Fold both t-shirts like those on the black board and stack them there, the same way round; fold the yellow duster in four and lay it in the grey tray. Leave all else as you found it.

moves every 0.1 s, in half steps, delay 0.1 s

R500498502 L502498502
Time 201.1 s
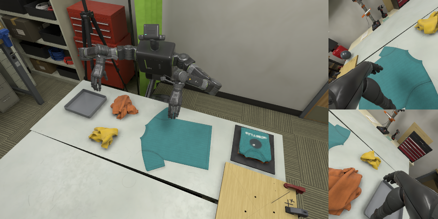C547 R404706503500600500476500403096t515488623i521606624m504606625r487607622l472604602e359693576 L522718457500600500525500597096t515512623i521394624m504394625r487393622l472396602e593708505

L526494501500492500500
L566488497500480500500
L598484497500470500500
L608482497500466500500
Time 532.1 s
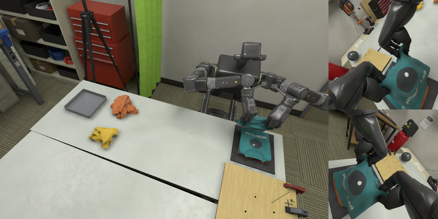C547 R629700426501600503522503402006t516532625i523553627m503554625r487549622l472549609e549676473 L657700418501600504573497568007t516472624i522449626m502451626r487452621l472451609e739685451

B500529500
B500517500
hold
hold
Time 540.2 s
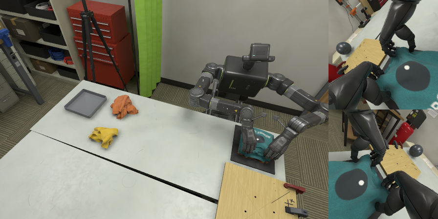C547 R632735404503600507518506402049t515515624i521577626m504581625r487573622l472576609e559697467 L661735394502600507576494565040t515481624i521428625m504425625r488432622l472430609e747700443

R496460498t500501500r500499500 L498460496504500498500
R494460498504500498500t500495500i500507500m500503500r500510500l500510500 L498460496504500498500e488478493
R494462498504500498500t500490500i500513500m500508500r500513500l501514500 L498460496504500498500
R496462498506500498500t500490500m500508500r500513500 L498462496506500498500
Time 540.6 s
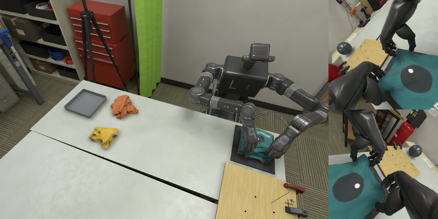C547 R631729404503600509518508402050t515514624i521577626m504581625r487575622l472577609e560694467 L661729393503600509576492565040t515481624i521428625m504425625r488432622l472430609e744697442

R496462498r500509500e508476498 L498460496
R496464498504500498500l500502500 L498462496504500498500
R494474500m500501500l499503499 L500474500t500502500i500495500m500498500r500491500l500491500
L500488502t500507500i500490500m500493500r500489500l500485500
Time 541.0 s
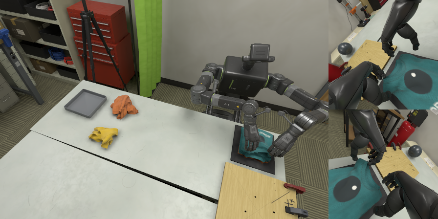C547 R631722403505599512518511402069t515505624i521589626m504589625r487589622l473590609e561690466 L661722392504599512576489564040t515481624i521428625m504425625r488432622l472430609e742694440

Lt500513500i500485500m500488500r500483500l500482500
Lt500512500i500487500m500488500r500486500l501489500
Lr500490500
Ll500497499
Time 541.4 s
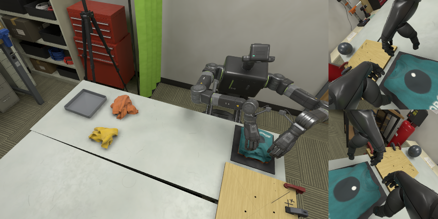C547 R630721403505599513518512402070t515504624i521589626m504589625r487590622l473590609e561690466 L661721392505599513576488564063t515492624i521414625m504414625r488415622l472411609e741693440

hold
R500498504t500502500i500499500m500498500r500499500l500499500 Lt500496500i500503500m500502500r500502500l500502500
R501502512502500500500t500508500i500493500m500492500r500493500l500494500 L501502512502500498500t500490500i500508500m500508500r500508500l500509501
R505506522506500498500t500512500i500489500m500488500r500489500l500490500 L507506522506500498500t500487500i500512500m500512500r500512500l500513500
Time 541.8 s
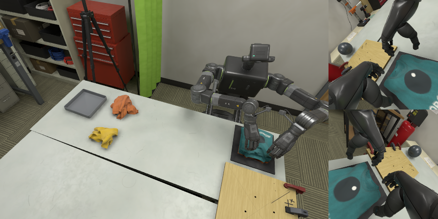C547 R631721403505599513518512402068t515505624i521588626m504588625r487589622l473587610e561690466 L661721392505599513576488564066t515493624i521412625m504412625r488412622l473411609e741693440

R507510530508500496500t500512500i500489500m500488500r500489500 L511510531506500496500t500489500i500512500m500512500r500512500l500510500
R508510532508500496500t500502500i500499500m500499500l499497499 L513510531506500498500i500503500m500501500r500505500l500503500
R508512532506500498500t501511498i500495499m500497499r500495500l500498500 L511512531508500498500t500502500i500501500m500501500l500501500
R506510532506500498500t500502500i500496500m500498500l500498500 L511510531508500498500t500502500i500501500r500501500
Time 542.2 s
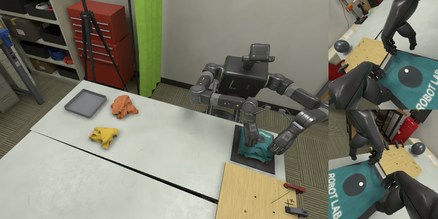C547 R632723408507598518519516403048t515516624i521579626m504578625r487578622l473579609e560691467 L664723398506598517575484564044t515481624i521423625m504422625r488424622l473422609e744694442

R506510532508500498500i500498500m500499500 L511510531508500496500t501490498i500508499m500505499l500501500
R507510530508498496500t500511498i500493499m500496500 L509510528506500496500t500499500i500501500m500501500
R505512520t500502500i500498500m500499500 L505512520t500495500i500502500m500501500
R502516510t500498500i500501500 L502514508t500503501i500498501m500501501
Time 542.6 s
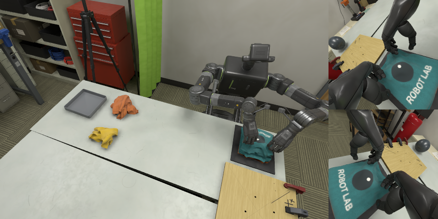C547 R634726414508597522520520404033t515525623i521572625m504574625r487575622l473577609e559693467 L666726403508597522575480563038t515478624i521427625m504424625r488425622l473423609e746695443

R498516502i500503500 L500516500
R496516500 L498516500i500499500
R498514498 L498516500
R498514498 L498514500t500501500e498500500
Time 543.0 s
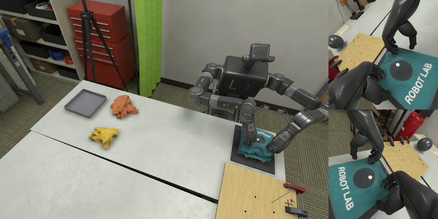C547 R634729414508597523520521404040t515520624i521574625m504574625r487575622l473577609e559695467 L666729403508597522575479563039t515480624i521426626m504426626r488425622l473423609e747697443

R496510494 L496510494
R494504490 L495502488500500500500
R493502486 L493500486
R493500484 L493500484
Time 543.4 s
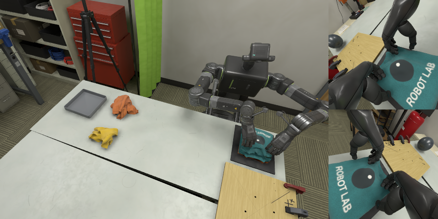C547 R633731413508597523520521404040t515519624i521574625m504574625r487575622l473577609e559696467 L665731401508597523575479563040t515481624i521426625m504426626r488425622l473423609e747697443

R491498484 L493500484
R493498484 L491498486
R493498486 L491498486
R493500486 L493498484
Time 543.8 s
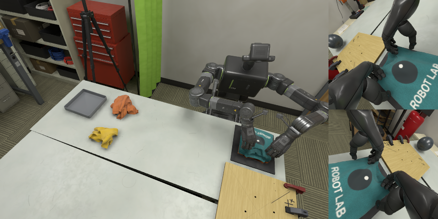C547 R632732409508597523520521404040t515519624i521574625m504574625r487575622l473577609e560696467 L664732398508597523575479563040t515481624i521426625m504426626r488425622l473423609e744697442

R493498486 L493500484
R493500484 L493500484
R493498484 L493500486
R493500486 L493498486
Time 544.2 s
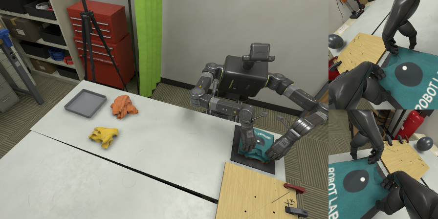C547 R631732405508597523520521404040t515519624i521574625m504574625r487575622l473577609e560697466 L663732394508597523575479563040t515481624i521426625m504426625r488425622l473423609e741697440

R493498488 L493498488
R493500488 L493498486
R493498486 L495500486
R495500486e508494496 L493500486
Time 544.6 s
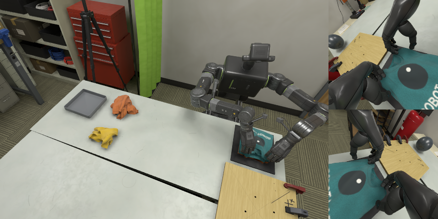C547 R630732402508597523520521404040t515519624i521574625m504574625r487575622l473577609e561697466 L661732391508597523575479563040t515481624i521426625m504426625r488425622l473423609e739697439

R495500486 L493500488
R495498488 L493498488
R493498488 L495498488
R493498488 L495496488
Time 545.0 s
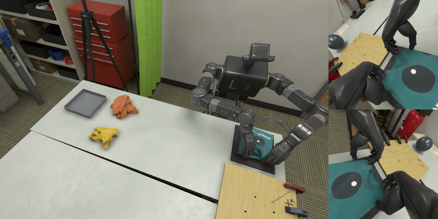C547 R629733399508597523520521404040t515519624i521574625m504574625r487575622l473577609e563696465 L660733388508597523575479563040t515481624i521426625m504426626r488425622l473423609e736697438

R495492488 L495490488
R496482492498502502500 L494482490498500500500
R496474494496502502500 L496474492496500502500
R494472494496500502500 L496472494
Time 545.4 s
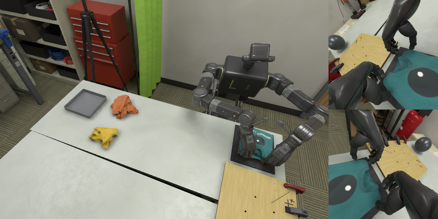C547 R628731397508597522519520404040t515519624i521574625m504574625r487575622l473577609e564695465 L660731385508597522575479563040t515481624i521426625m504426626r488425622l473423609e734697437

R494474492496500500500 L496472494496500502500
R496474494496500500500 L494474496496500500500
R500468504494500502500 L498468504494500502500e500482500
R503458514492500504500 L501460514492500502500
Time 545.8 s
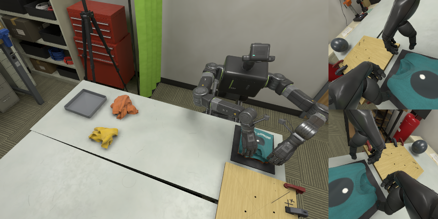C547 R627726395507598520519518403040t515519624i521574625m504574625r487575622l473577609e565693465 L659726384507598520575482563040t515481624i521426625m504426626r488425622l473423609e733695436

R505452522490500504500 L507452520490500504500
R505454522490500504500 L507452522490500504500
R501470516 L503468514
L500486508
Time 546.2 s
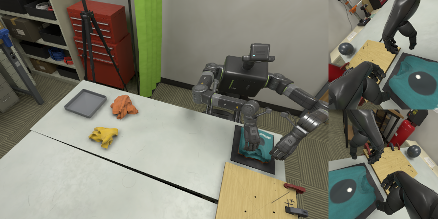C547 R628718398505599513519512403040t515519624i521574625m504574625r487575622l473577609e563689466 L660718387505599513576488564040t515481624i521426625m504426626r488425622l473423609e736691438

R498496502 L498498502500500500500
hold
hold
hold
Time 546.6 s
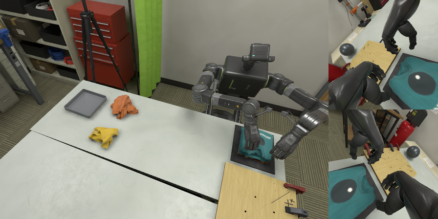C547 R628717398505599513519512403040t515519624i521574625m504574625r487575622l473577609e563688466 L660717387505599513576488564040t515481624i521426625m504426626r488425622l473423609e737691438

hold
L498496504
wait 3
B500499500
L500498502 B499494500
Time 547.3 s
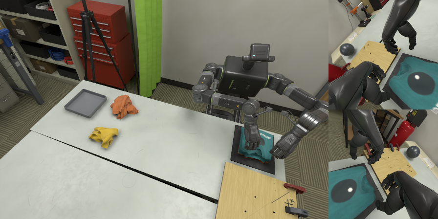C547 R628717398505599513519512403040t515519624i521574625m504574625r487575622l473577609e563688466 L660717387505599513576488564040t515481624i521426625m504426626r488425622l473423609e737691439

B499487499
B498479499
B498471498
B497464498
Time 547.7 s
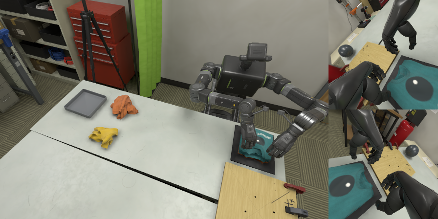C547 R622717400505599513518512402040t515519624i521574625m504574625r487575622l473577609e559688467 L654717389504599513576488564040t515481624i521426625m504426626r488425622l473423609e733691440

B496457498
B495451498
B495446497
B494441496
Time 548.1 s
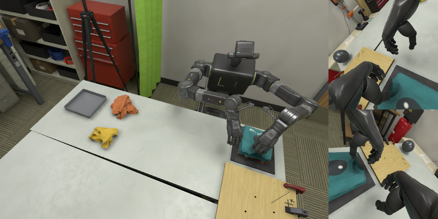C547 R604717407505599513518512402040t515519624i521574625m504574625r487575622l473577609e542688474 L636717395505599513576488564040t515481624i521426625m504426626r488425622l473423609e716691445

B494437496
B493431497
B493429496
B493425496
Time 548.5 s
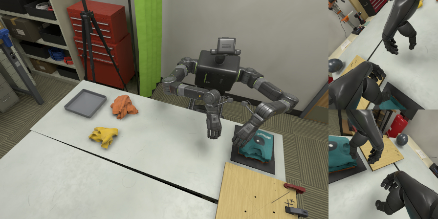C547 R578717416505599513517512402040t515519624i521574625m504574625r487575622l473577609e518688483 L610717405505599513577488563040t515481624i521426625m504426626r488425622l473423609e691691453

B493424496
B493423496
B492423495
B492423495
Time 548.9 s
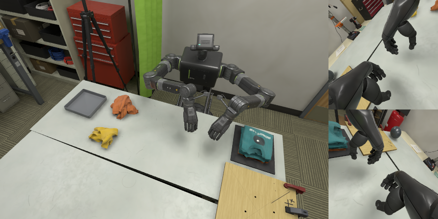C547 R547717428505599513516512402040t515519624i521574625m504574625r487575622l473577609e488688495 L579717416505599513578488562040t515481624i521426625m504426626r488425622l473423609e661691463

B493425496
B494428496
B494431496
B494435497
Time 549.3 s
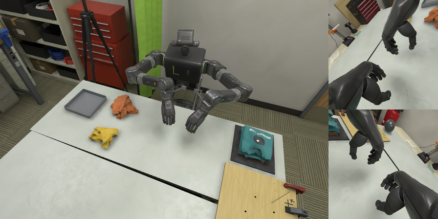C547 R517717439505599513514512402040t515519624i521574625m504574625r487575622l473577609e458688508 L548717427505599513578488561040t515481624i521426625m504426626r488425622l473423609e631691474

B494438497
B494443497
B495449497
B496455498
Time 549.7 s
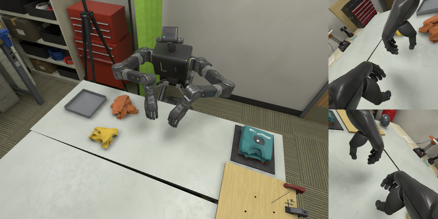C547 R493717449506599513514512402040t515519624i521574625m504574625r487575622l473577609e434688519 L524717437506599513579488560040t515481624i521426625m504426626r488425622l473423609e606691483

B496462498
B497469498
B498477498
B499484499
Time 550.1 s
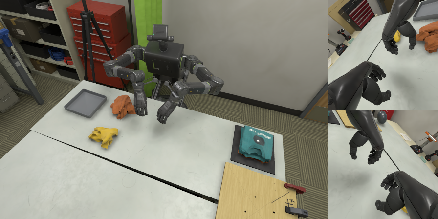C547 R478717455506599513513512402040t515519624i521574625m504574625r487575622l473577609e419688526 L509717442506599513579488560040t515481624i521426625m504426626r488425622l473423609e591691489

B499491500
hold
hold
B500499500
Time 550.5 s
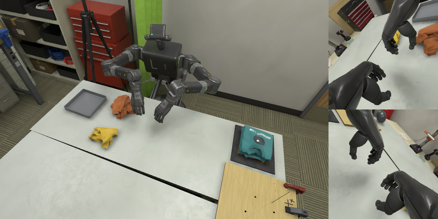C547 R475717456506599513513512402040t515519624i521574625m504574625r487575622l473577609e414688527 L506717444506599513579488560040t515481624i521426625m504426626r488425622l473423609e586691490

B500497500
B500496500
L496496504 B499495499
B499494499
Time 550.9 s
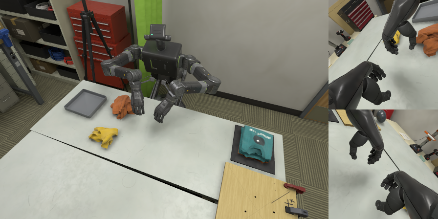C547 R474717457506599513513512402040t515519624i521574625m504574625r487575622l473577609e413688528 L505717444505599513579488560040t515481624i521426625m504426626r488425622l473423609e585691491

B499493500
B500493500
B499492500
B499491499
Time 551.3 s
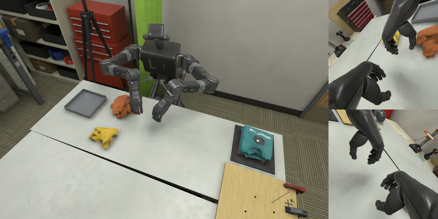C547 R471717458505599513513512402040t515519624i521574625m504574625r487575622l473577609e411688529 L503717445505599513579488560040t515481624i521426625m504426626r488425622l473423609e583691492

B499490499
B499490499
B499490500
B499489500
